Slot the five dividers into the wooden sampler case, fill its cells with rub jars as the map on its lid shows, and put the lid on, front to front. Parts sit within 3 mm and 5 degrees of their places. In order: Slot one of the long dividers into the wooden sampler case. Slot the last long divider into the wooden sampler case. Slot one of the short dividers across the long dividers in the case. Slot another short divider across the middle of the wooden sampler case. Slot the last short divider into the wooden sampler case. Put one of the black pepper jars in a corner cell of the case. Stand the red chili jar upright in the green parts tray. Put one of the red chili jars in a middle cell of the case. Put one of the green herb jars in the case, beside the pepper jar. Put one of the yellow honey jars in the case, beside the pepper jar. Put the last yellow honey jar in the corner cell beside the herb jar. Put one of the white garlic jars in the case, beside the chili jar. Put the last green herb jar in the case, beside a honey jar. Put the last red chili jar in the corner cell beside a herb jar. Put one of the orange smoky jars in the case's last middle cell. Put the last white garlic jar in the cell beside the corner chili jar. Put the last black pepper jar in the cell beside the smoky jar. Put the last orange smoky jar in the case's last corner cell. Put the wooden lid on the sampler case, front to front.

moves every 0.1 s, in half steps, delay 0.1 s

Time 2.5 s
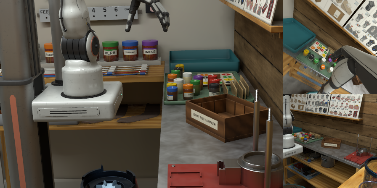C515 R500560744500600501600500492136t521484675i530648677m506649678r482650673l460647646e434476644

Re499524496
R500496498e499526496
Re499530496
Re499534496
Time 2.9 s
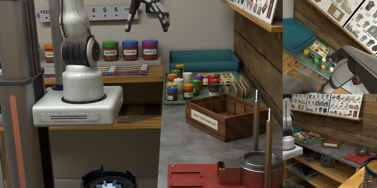C515 R500559744500600501600500492136t521484675i530648677m506649678r482650673l460647646e434482643

Re499538496
Re498540498
Re500542498
Re500542500
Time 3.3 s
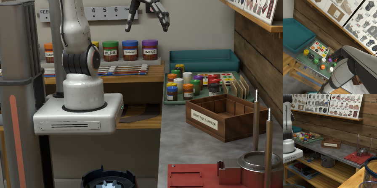C515 R500559744500600501600500492136t521484675i530648677m506649678r482650673l460647646e434489643

Re500542500
Re500540502
Re500540502
Re502542502
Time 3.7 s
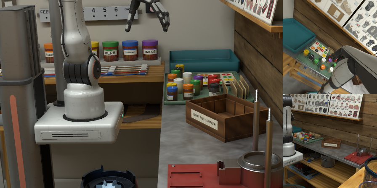C515 R500559744500600501600500492136t521484675i530648677m506649678r482650673l460647646e434500642

Re501542504
Re501540504
R500500498e501534504
Re501528504
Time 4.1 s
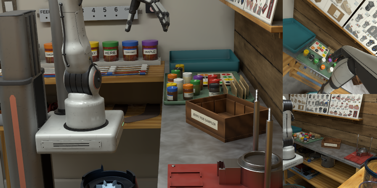C515 R500559744500600501600500492136t521484675i530648677m506649678r482650673l460647646e434508643

Re501524504
Re501520504
hold
Re500510502
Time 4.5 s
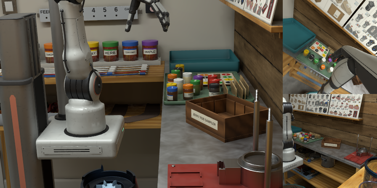C515 R500559744500600501600500492136t521484675i530648677m506649678r482650673l460647646e434513644

hold
hold
R500500498
hold
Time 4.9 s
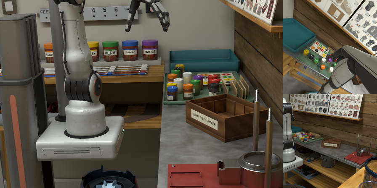C515 R500559744500600501600500492136t521484675i530648677m506649678r482650673l460647646e434513644

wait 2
Rr500499500
Ri502500500m501500500r500474501l501492504
Ri503500500m502500500r501432485l504456509
Ri503500500m503500500r503412443l509416484
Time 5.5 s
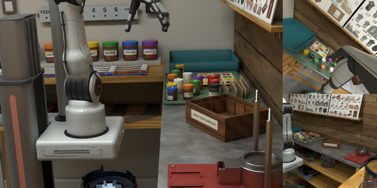C515 R500560744500600501600500492136t521485675i532648677m507649678r482619673l461633652e434513644

Rr503439428l509419444
Rr502476441l506457435
Rr501498474l501493459
Rl500502484
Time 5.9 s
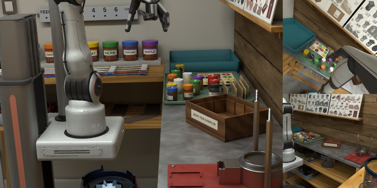C515 R500560744500600500600500492136t521484675i533648677m509649678r485557598l469555591e434513644

Rt500502501i500495501m500498500r500500496l501500493
Rt500507501i500489501m500492500
Rt500512502i501486501m500488500
Rt500514501i501489500m500488500
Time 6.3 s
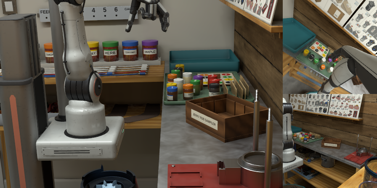C515 R500560744500600501600500492129t521490676i533637678m509642678r486557594l470555585e434513644

Ri500489500m500488500
Ri500489500m500488500
Rt500503498i500489500m500488500
Rt500508500i500489500m500488500
